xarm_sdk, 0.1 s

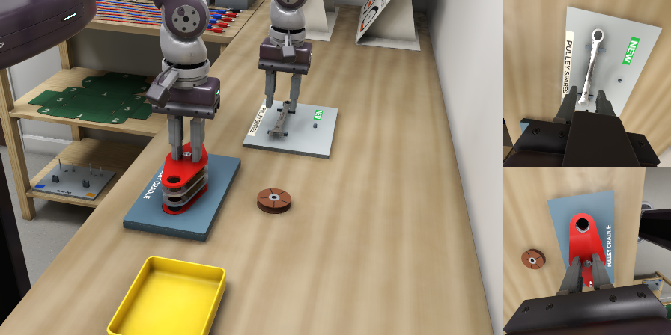R 404 -14 86, -1 0 -100, -99 -16 1, 22. L 482 271 67, -1 0 -100, 99 10 -1, 38. Base. Camera 725 -704 517, -25 82 -52, 95 32 4
right.set_servo_cartesian([403.8, -13.8, 85.6, 179.5, 0.0, -80.6])
right.set_gripper_position(197)
left.set_servo_cartesian([482.4, 271.0, 67.1, -179.3, 0.0, 96.0])
left.set_gripper_position(339)
base.move(0.0, 0.0, 0.0)

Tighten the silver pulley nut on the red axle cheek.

right.set_servo_cartesian([403.9, -13.5, 85.9, 179.4, 0.0, -83.1])
right.set_gripper_position(40)
left.set_servo_cartesian([482.5, 271.0, 67.1, -179.3, -0.1, 96.0])
